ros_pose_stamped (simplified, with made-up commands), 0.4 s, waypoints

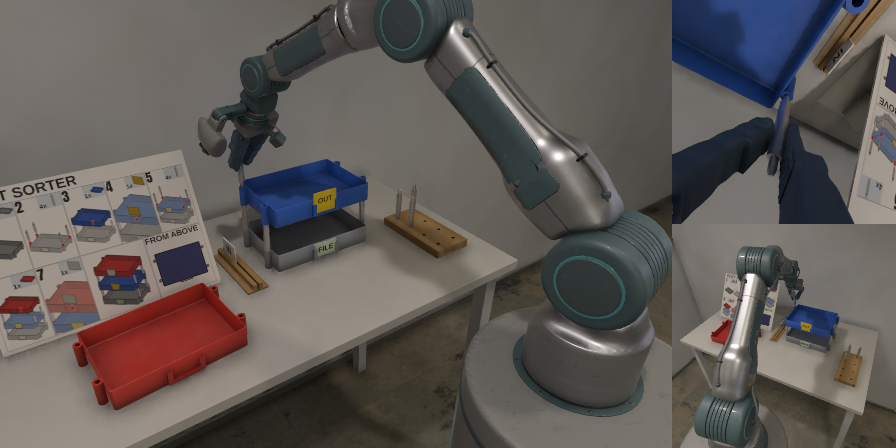R 725 372 1002, 43 24 -87, -50 87 -1, 13. Camera -382 499 1465, 83 -27 -49, -31 -95 0
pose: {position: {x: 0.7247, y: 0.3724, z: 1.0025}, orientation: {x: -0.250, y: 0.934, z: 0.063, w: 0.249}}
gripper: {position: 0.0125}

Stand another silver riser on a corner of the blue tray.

pose: {position: {x: 0.7253, y: 0.3718, z: 0.9923}, orientation: {x: -0.250, y: 0.934, z: 0.063, w: 0.249}}
gripper: {position: 0.0000}
